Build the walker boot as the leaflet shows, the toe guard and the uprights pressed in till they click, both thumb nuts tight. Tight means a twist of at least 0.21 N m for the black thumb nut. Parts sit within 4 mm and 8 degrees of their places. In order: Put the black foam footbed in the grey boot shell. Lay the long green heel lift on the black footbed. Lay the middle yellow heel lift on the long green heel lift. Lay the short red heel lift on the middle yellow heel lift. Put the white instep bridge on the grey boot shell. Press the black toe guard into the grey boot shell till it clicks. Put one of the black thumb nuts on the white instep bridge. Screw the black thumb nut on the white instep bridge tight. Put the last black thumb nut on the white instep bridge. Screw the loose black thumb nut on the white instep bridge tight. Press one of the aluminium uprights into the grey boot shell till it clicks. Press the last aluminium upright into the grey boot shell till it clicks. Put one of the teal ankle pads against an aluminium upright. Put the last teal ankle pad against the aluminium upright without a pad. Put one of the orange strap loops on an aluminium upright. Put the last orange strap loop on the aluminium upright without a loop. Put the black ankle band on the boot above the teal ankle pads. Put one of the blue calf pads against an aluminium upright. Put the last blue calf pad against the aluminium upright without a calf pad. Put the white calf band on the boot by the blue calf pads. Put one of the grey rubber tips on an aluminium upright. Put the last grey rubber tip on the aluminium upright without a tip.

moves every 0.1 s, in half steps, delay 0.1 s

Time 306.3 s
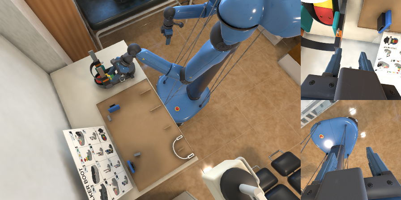C570 R529758459500600500483500599072e608696472 L439733366434567466544498410043e551716362

L496568410
L503564411500500502500
L507560417502500504500
L509548433
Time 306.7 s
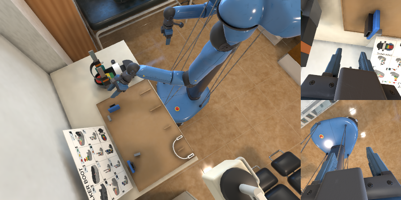C570 R529758459500600500483500599072e608696472 L437748346434568467543498410043e555717358

L509532453502498502500
L505516473
L503506490
hold
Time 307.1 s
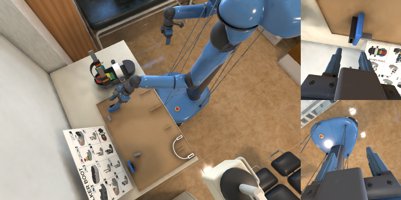C570 R529758459500600500483500599072e608696472 L439755335433567468543501410043e558717356

hold
L500522502500498500500
L502546502500496500500
L502552500
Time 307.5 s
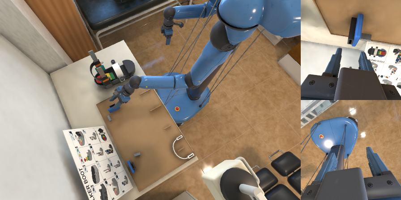C570 R529758459500600500483500599072e608696472 L439758335433567468544501410043e558717356

L500546500
L500532500
L500514500
L500504500
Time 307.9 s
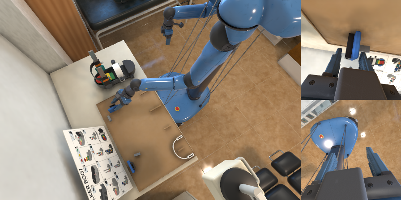C570 R529758459500600500483500599072e608696472 L439768335434567467545500411043e557717356

hold
hold
L500500500500498500460
L500500500500498500460
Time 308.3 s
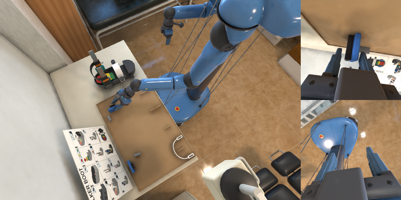C570 R529758459500600500483500599072e608696472 L439768335434567467545500411043e557717356

L500500502500500500460
L502498502500500500465
L502498500
hold
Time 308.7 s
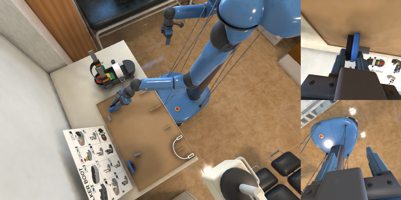C570 R529758459500600500483500599072e608696472 L440768335434567466546500411027e557717356

hold
L498486500
L498472500
L500458500
L502450500
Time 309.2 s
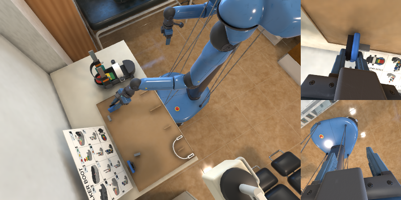C570 R529758459500600500483500599072e608696472 L439765335434567466546501411027e558717356

L502458500
L500470500
L500486500
hold
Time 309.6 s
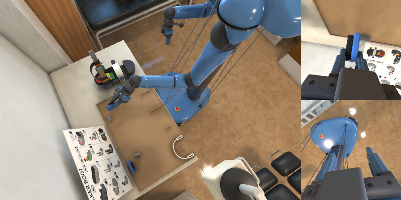C570 R529758459500600500483500599072e608696472 L440756335434567466546500411027e558717356

L500500500
hold
L504498502
L521492510
L543484522
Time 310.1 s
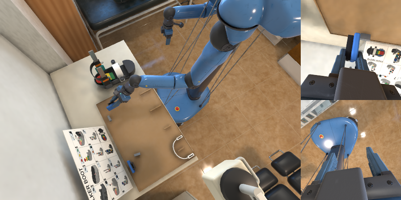C570 R529758459500600500483500599072e608696472 L440756335434567466546500411027e559717356

L558476532
L565468539498502500500
L557450544
L544434550496502500500
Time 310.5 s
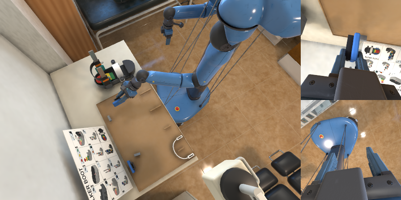C570 R529758459500600500483500599072e608696472 L451751342434567466545500411027e570717356

L528418553496502500500
L516406557496504500500
L506402560
L499408564498502500500
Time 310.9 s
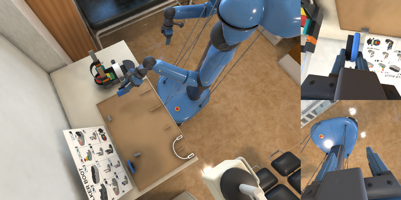C570 R529758459500600500483500599072e608696472 L459733353432565466543498410027e573717355

L481420570500502500500
L464430578502502500500
L449438584502502500500
L439444589502502500500
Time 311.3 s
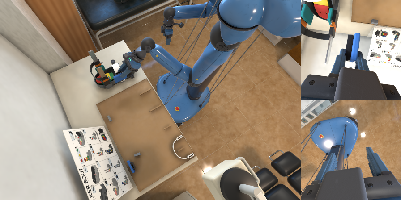C570 R529758459500600500483500599072e608696472 L456715369432565467542497409027e559717361

L441442593504502500500
L447438592
L452440582504500500500
L453446567
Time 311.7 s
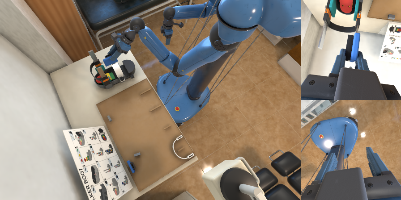C570 R529758459500600500483500599072e608696472 L443702389432566468541499409027e538711374

L450462544
L448478522502502500500
L454492503
L467502491
